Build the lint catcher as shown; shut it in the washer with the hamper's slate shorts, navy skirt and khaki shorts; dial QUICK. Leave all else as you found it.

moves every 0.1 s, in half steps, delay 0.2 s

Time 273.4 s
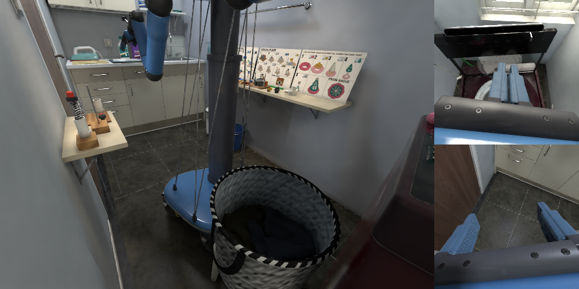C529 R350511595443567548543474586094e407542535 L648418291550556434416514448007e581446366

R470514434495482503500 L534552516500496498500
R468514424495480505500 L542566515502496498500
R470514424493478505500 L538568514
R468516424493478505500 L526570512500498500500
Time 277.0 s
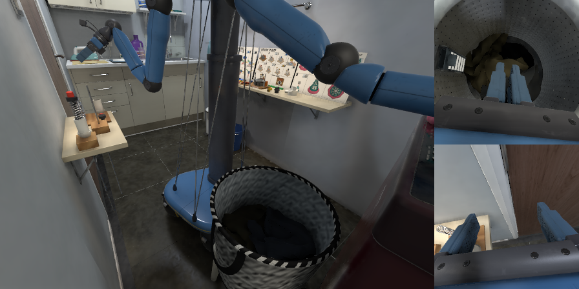C529 R329522497433560457446500584094e413551507 L654571297536582456417506444018e575510376

L500500500500500500530
hold
hold
hold
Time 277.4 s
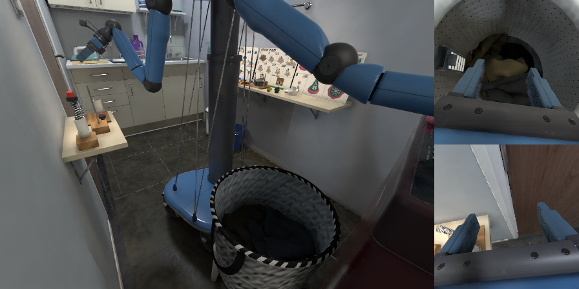C529 R329522497433560457446500584094e413551507 L654571297536582455417506444070e574511376

hold
hold
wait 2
L502462498497500495500
L503424496493500493500
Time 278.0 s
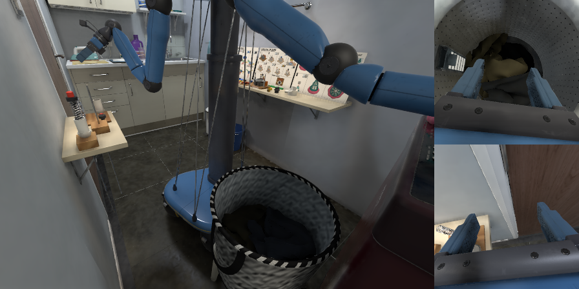C529 R329522497433560457446500584094e413551507 L654571297536582456417506444070e574511376

L503412496491502492500
L500412498491502492500
L495410503493502493500
L488412510495502493500
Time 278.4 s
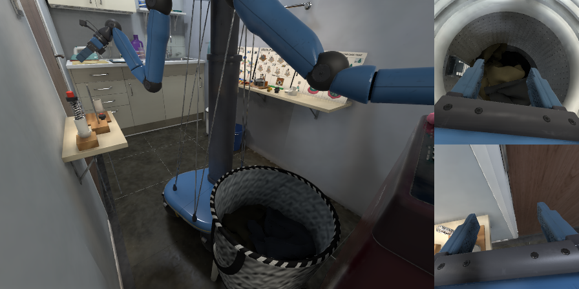C529 R329522497433560457446500584094e413551507 L655555296540577451417508444070e572515378

L481412519497502493500
L471410526497504493500
L467410531499504496500
L464410533499502496500
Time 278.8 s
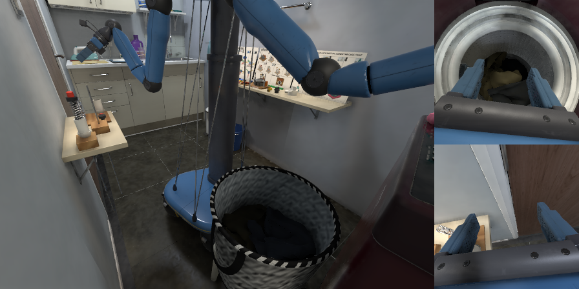C529 R329522497433560457446500584094e413551507 L651536299543573448417510445070e570519380

L464410533499502496500
L467418529501504496500
L481448519500502498500
hold
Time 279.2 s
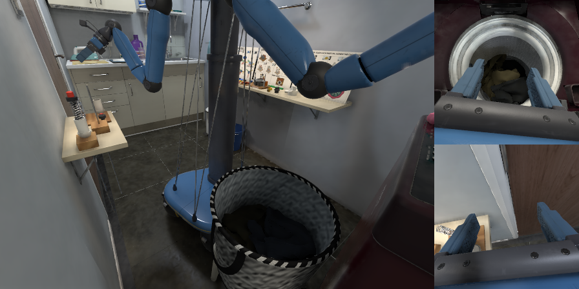C529 R329522497433560457446500584094e413551507 L643516306545571446416513447070e569522381

hold
L500500498
L494498501500502500500
L461494506498510502500
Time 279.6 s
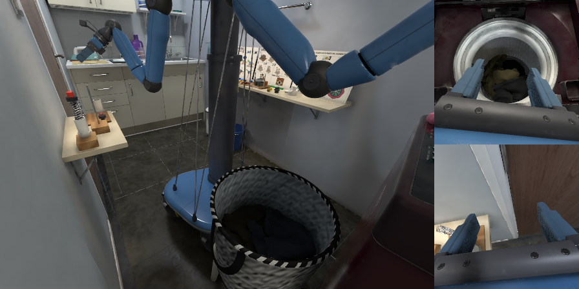C529 R329522497433560457446500584094e413551507 L642512308545571445416513447070e569521381

L423490510493520503497
L407490511493524503500
L405490511493524503500
L407490511493524503500
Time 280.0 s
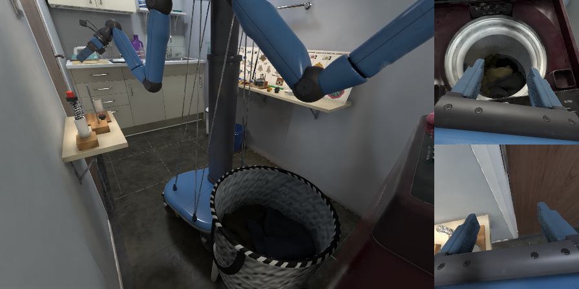C529 R329522497433560457446500584094e413551507 L631510309539569439411511456070e567525383

L407490511493524503497
L405490511493524505500
L405490513495524505500
L405490513495526503500
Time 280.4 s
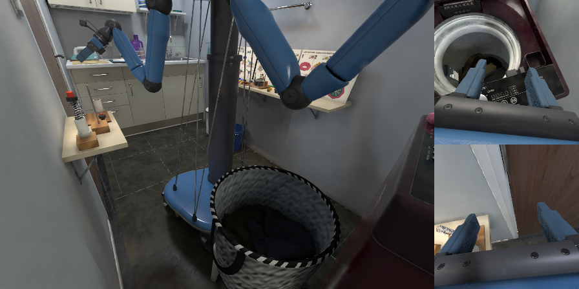C529 R329522497433560457446500584094e413551507 L612508312528567431405508469064e560532387

L405490513493526503496
L407490513493524505500
L405490513493524505500
L405490513493524503500
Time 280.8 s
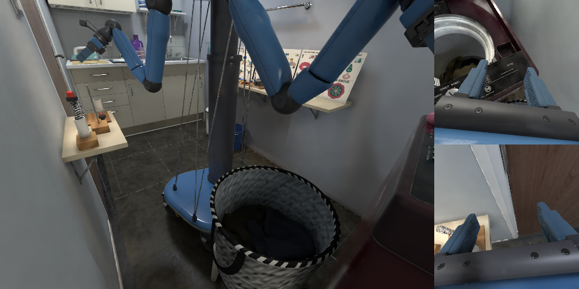C529 R329522497433560457446500584094e413551507 L589506315511563423401504489060e555536389

L405488513493524503497
L404488515493526503500
L404490515493526503500
L404490515493524505500
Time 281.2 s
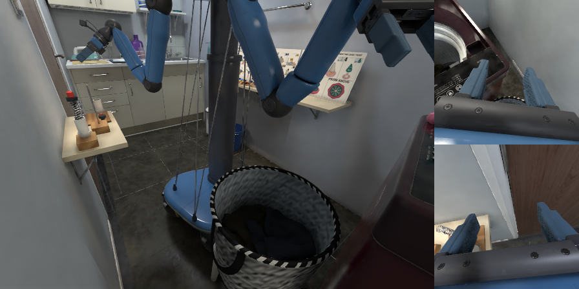C529 R329522497433560457446500584094e413551507 L568503318496559420400502507057e549540391

L404488515495524505497
L404488515495524503500
L411490514493524503500
L446494509
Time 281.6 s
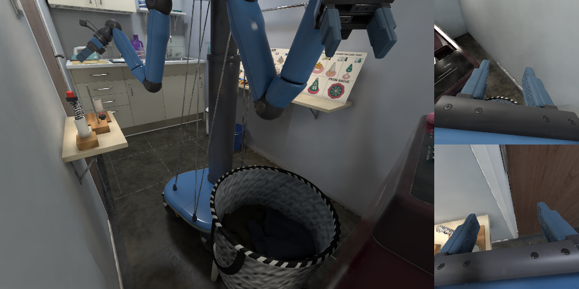C529 R329522497433560457446500584094e413551507 L547501322480555419403500524054e543543392

L483498503
L500500500500502502500
hold
hold
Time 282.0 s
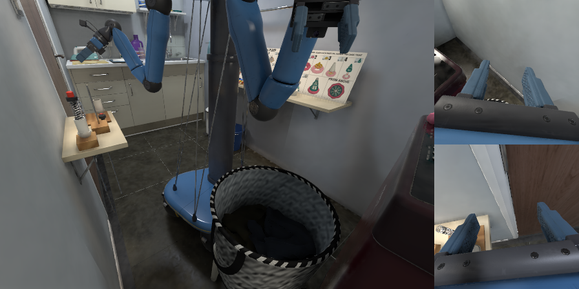C529 R328522497433560457446500584094e413551507 L537500324473553420405500532054e539544393

L498498500 B499500500
B494501501
B484503502
B471505502
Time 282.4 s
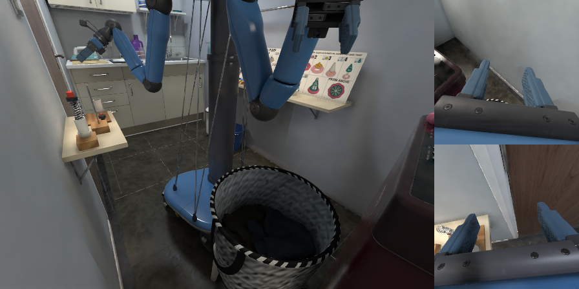C529 R329522497433561457446500584094e413551507 L537500324472553420406500533054e540544393

B460506503
R509492508498500502500 B452507504
B445509505
B440510506
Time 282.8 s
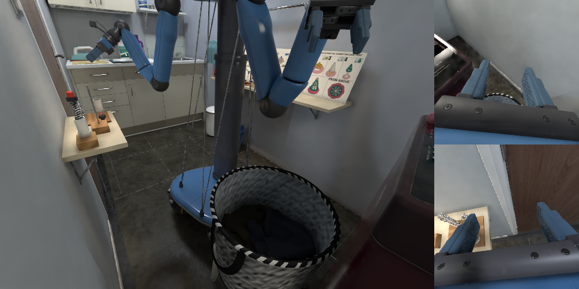C529 R339522504434561456445500583094e421551514 L549500333473553420405500532054e549544401

B438510506
B438509506
B440509505
B443509505
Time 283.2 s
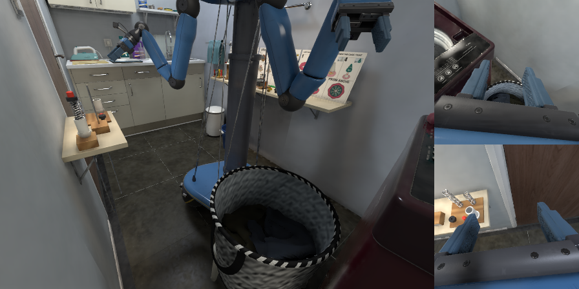C529 R360522520434560455443500582094e441551530 L573500352474553419405500530054e571544419

R498502500 B450508505
B459506504
L497502495 B469505503
B480504502
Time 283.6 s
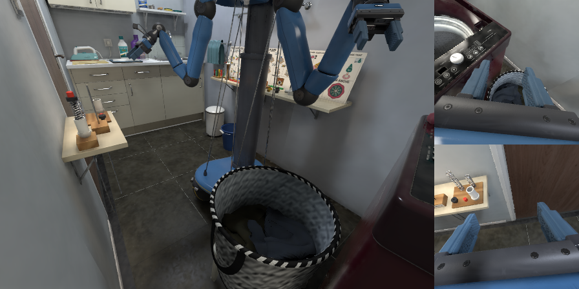C529 R378522534435560453442500582094e460551545 L594499370475553419404500529054e591544437

B492502501
B497504500
B496510500
B492519501
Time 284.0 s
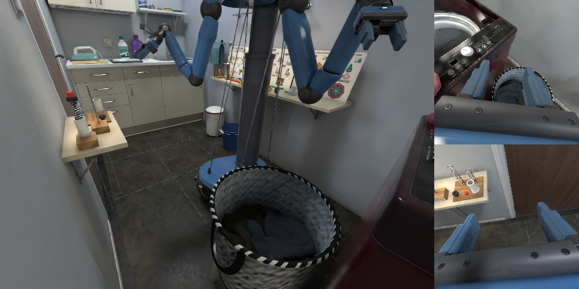C529 R384522538435560453442500581094e467551551 L601499375476553419404500529054e599544444

B488527501
B484533502
B482537502
B481540502
